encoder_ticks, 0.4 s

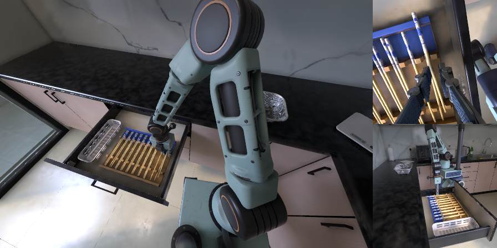R joints -25 36 32 129 -44 26 101, 251 291 687, 0 0 -100, -14 -99 0, 18. Torso joints 223. Base. Camera -8 145 1349, 58 8 -81, 14 -99 0
1767,2459,2408,3515,1546,2346,3191,18,223,0,0,2048

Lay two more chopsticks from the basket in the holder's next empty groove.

1749,2445,2420,3519,1563,2355,3206,22,223,0,0,2048
